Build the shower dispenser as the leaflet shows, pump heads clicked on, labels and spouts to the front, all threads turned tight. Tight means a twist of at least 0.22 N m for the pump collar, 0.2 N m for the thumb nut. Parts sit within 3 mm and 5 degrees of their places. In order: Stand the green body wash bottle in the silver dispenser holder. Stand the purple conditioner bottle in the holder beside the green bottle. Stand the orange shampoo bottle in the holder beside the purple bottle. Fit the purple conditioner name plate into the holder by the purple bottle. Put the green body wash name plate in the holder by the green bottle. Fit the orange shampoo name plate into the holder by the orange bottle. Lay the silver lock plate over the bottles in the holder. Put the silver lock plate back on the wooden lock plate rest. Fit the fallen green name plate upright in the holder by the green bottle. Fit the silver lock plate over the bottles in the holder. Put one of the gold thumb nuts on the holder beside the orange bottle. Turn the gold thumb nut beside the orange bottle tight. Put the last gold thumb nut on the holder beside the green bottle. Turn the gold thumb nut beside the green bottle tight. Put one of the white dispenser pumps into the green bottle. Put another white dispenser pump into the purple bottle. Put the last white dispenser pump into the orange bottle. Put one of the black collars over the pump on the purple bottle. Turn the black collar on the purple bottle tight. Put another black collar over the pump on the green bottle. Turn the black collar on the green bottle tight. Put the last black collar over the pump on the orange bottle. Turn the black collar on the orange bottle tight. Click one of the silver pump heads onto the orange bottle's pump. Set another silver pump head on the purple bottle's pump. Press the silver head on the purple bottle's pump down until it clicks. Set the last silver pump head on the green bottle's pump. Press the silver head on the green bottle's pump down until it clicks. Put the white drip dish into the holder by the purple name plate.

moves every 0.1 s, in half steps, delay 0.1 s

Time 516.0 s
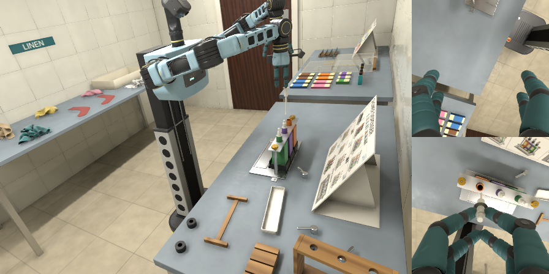C527 R565590518499600500479499402008t518489631i519512631m481506628r481494628e493543490 L579571587500600500401500516112t519566631i519433631m481434631r481566631e550540654

Ri501485493
Ri501485493
Ri501485493
Ri501485493
Ri501485493
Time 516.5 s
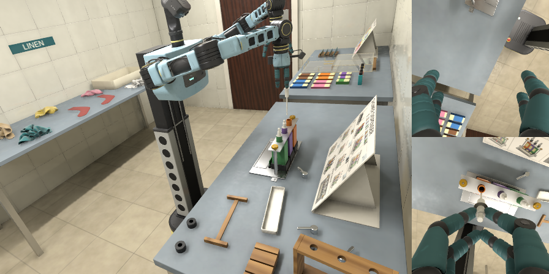C527 R566591518500600500479500402008t518489631i519512631m481506628r481494628e494544492 L579571587500600500401500516112t519566631i519433631m481434631r481566631e550540654

R494498496i501485493
Ri501485493
Ri501485493
Ri501485493
Ri501485493
Ri501485493
Ri501485493
R498512500i501485493
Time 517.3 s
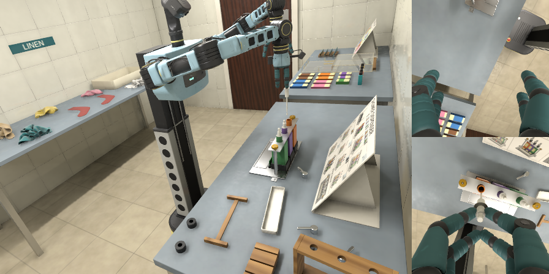C527 R566591518500600500479500402008t518489631i519512631m481506628r481494628e494543491 L579571587500600500401500516112t519566631i519433631m481434631r481566631e550540654

R504532498i501485493
R508562497i501485493
R506590496i501485493
R500610496i501485493
R496618496i501485493
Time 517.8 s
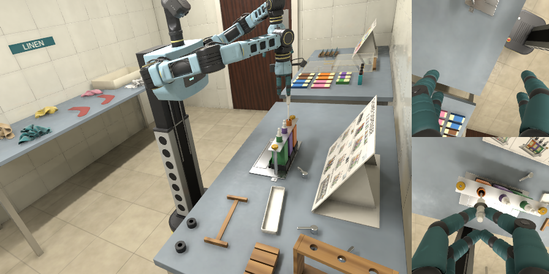C527 R567601517499600500479500402008t518489631i519512631m481506628r481494628e495547491 L579571587500600500401500516112t519566631i519433631m481434631r481566631e550540654

R494610496i501485493
R494594498i501485493
R494578500i501485493
R496566500i501485493
R496552498i501485493
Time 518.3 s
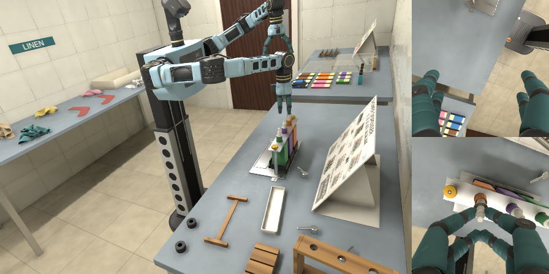C527 R567622517499600500479500402008t518489631i519512631m481506628r481494628e495557490 L579571587500600500401500516112t519566631i519433631m481434631r481566631e550540654

R496532498i501485493
Ri502485493
Ri502485493
Ri502485493
Ri502485493
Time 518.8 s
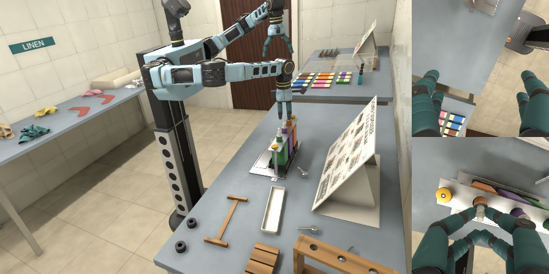C527 R567627517500600500479500402008t518489631i519512631m481506628r481494628e495561490 L579571587500600500401500516112t519566631i519433631m481434631r481566631e550540654

Rt500508497i501488495m500493497r500507497
Rt500503499i500496498m500498499r500502499
Rt500499500i500501500m500501500r500499500
Rt500497500i500503500m500503500r500497500
Rt500495500i500504500m500505500r500495500
Rt500491500i500508500m500509501r500491501
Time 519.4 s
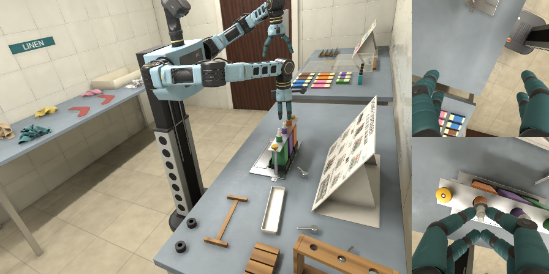C527 R567627517500600500479500402013t518486631i519515631m481508629r481492629e495561490 L579571587500600500401500516112t519566631i519433631m481434631r481566631e550540654

Rt500494500i500505500m500509502r500491502
Ri500502500m500508502r500492502
hold
Rm500503501r500497501
hold
hold
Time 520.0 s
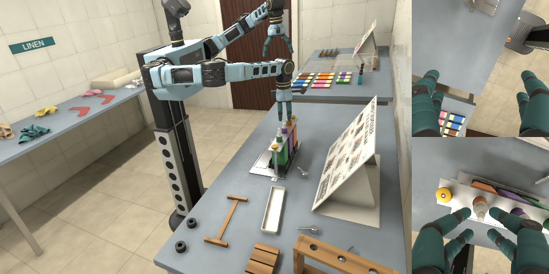C527 R567627517500600500479500402024t518480631i519520631m481519631r481481631e495561490 L579571587500600500401500516112t519566631i519433631m481434631r481566631e550540654

R496476500m500501500r500499500
R494454500t500495500i500506500m500507500r500494500
R487436491t500490500i500511500m500511500r500489500
R475432480m500510500e484456473
R449444457i500506500e460458439
R422464433
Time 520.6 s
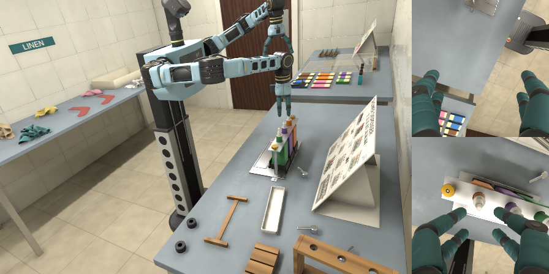C527 R566619516500600500479500402041t518471631i519528631m481528631r481472631e494556488 L579571587500600500401500516112t519566631i519433631m481434631r481566631e550540654

R399486413
R388506405
R382518402
R382526402
R384532402
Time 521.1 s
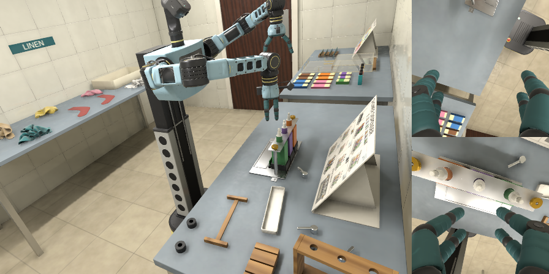C527 R548616500501600500479500402044t518470631i519530631m481530631r481470631e478552468 L578571587500600500401500516112t519566631i519433631m481434631r481566631e550540654

R384538402
R384542402
R384542402
R386544405
R386546405e379516476
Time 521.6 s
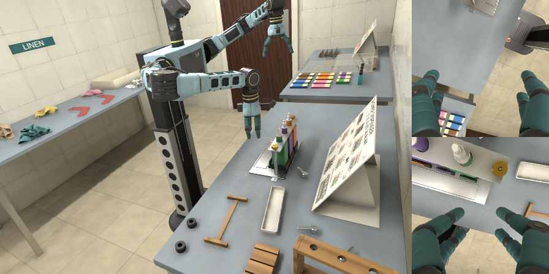C527 R525623480501600500479500402044t518470631i519530631m481531631r481470631e454555454 L578571587500600500401500516112t519566631i519433631m481434631r481566631e550540654

R388546405
R388548407
R388548407
R390548407
R390550407
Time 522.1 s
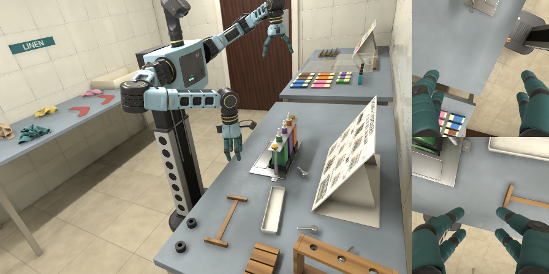C527 R503633460500600500479500402044t518470631i519530631m481531631r481470631e429559451 L578571587500600500401500516112t519566631i519433631m481434631r481566631e550540654

R390550407
R390550409
R390550409
R390552407
R390552407
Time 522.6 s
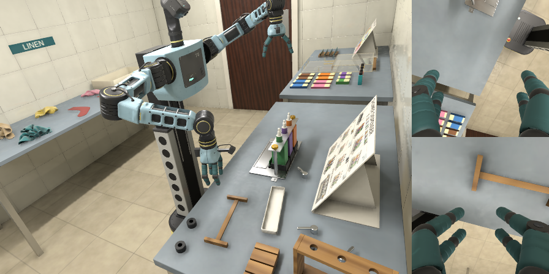C527 R481643441500600501479501402044t518470631i519530631m481531631r481470631e410562455 L578571587500600500401500516112t519566631i519433631m481434631r481566631e550540654

R392552407
R393552411
R403546420
R418538433
R447524457
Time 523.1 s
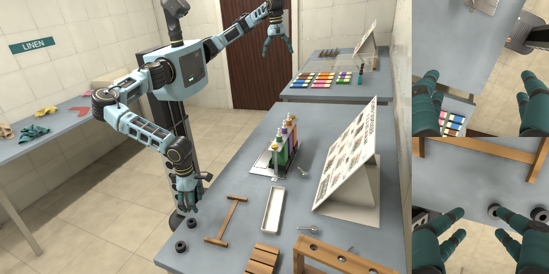C527 R460654423500600501479501402044t518470631i519530631m481531631r481470631e402563458 L578571587500600500401500516112t519566631i519433631m481434631r481566631e550540654

R471512478
hold
hold
hold
hold
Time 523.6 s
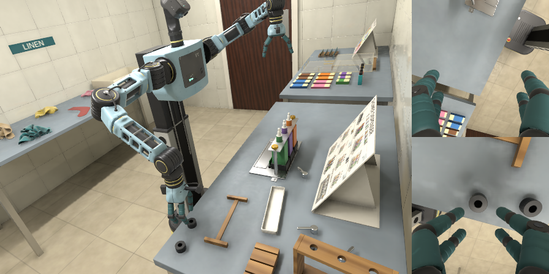C527 R453657417500600500479500402044t518470631i519530631m481531631r481470631e402563459 L578571587500600500401500516112t519566631i519433631m481434631r481566631e550540654

hold
hold
R502498504
R502498506
hold
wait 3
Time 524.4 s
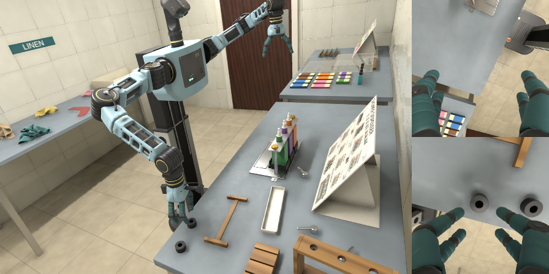C527 R453657417500600500479500402044t518470631i519530631m481531631r481470631e402563459 L578571587500600500401500516112t519566631i519433631m481434631r481566631e550540654

R500520504
R500540504
R500552504
R500550502
R498536504
hold
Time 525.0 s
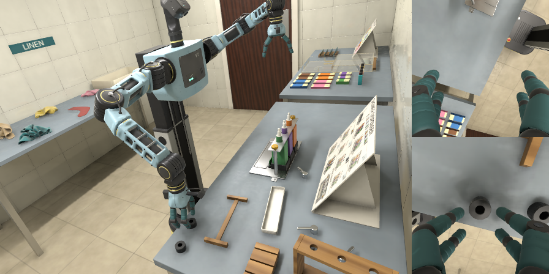C527 R454664418500600500479500402044t518470631i519530631m481531631r481470631e405564457 L578571587500600500401500516112t519566631i519433631m481434631r481566631e550540654

hold
Rt500506500i500495500m500494500r500505500
Rm500490500
Rt500506500i500495500m500495500r500505500
Rt500506500i500495500m500495500r500505500
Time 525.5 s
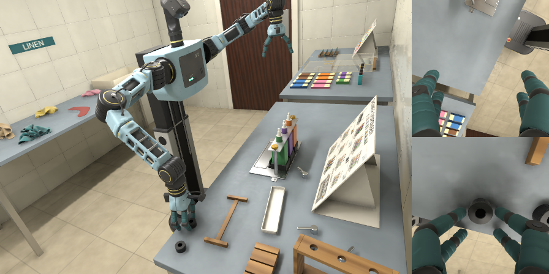C527 R453667418500600500479500402037t518474631i519527631m481526631r481473631e407565457 L578571587500600500401500516112t519566631i519433631m481434631r481566631e550540654

Ri500495500m500497500r500505500
Rt500506498i500491498m500491498r500509498
Rt500518492i500472488m500473488r500526489
Rt500528486i500459477m500462477r500538478
Rt500522490i500465482m500475486r500525486
